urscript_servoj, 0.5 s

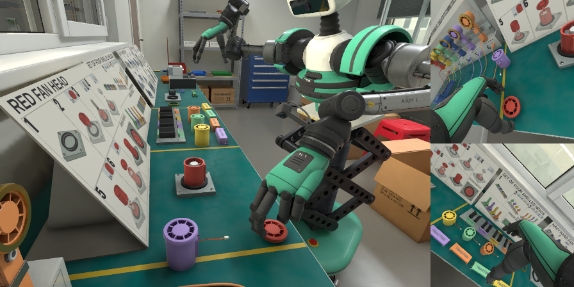R joints 101 56 -53 127 -108 103 -119, 481 -169 256, 0 0 -100, 100 0 0, 96, tips 15 -12 123, 21 106 124, 4 106 125, -13 107 122, -28 104 102. L joints 53 89 -45 105 62 -53 44, 549 472 41, 1 0 -100, -95 -31 -1, 72, tips 15 -3 124, 24 -90 125, 6 -90 125, -10 -40 66, -22 -39 60. Torso joints 134. Camera 772 768 340, -29 -87 -40, -95 31 3
servoj([1.7592, 0.9795, -0.9168, 2.2083, -1.8794, 1.8026, -2.0803]) # right
rq_move(0) # right
set_thumb([0.015, -0.012, 0.123]) # right
set_index([0.021, 0.106, 0.124]) # right
set_middle([0.004, 0.106, 0.125]) # right
set_ring([-0.013, 0.107, 0.122]) # right
set_little([-0.028, 0.104, 0.102]) # right
servoj([0.9207, 1.5456, -0.7781, 1.8241, 1.0777, -0.9257, 0.7668]) # left
rq_move(63) # left
set_thumb([0.015, -0.003, 0.124]) # left
set_index([0.024, -0.090, 0.125]) # left
set_middle([0.006, -0.090, 0.125]) # left
set_ring([-0.010, -0.040, 0.066]) # left
set_little([-0.022, -0.039, 0.060]) # left
set_torso([0.134])

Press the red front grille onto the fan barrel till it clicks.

servoj([0.8833, 1.5270, -0.8052, 1.8114, 1.0253, -0.8743, 0.8035]) # left
set_middle([0.006, -0.091, 0.125]) # left
set_little([-0.021, -0.039, 0.059]) # left
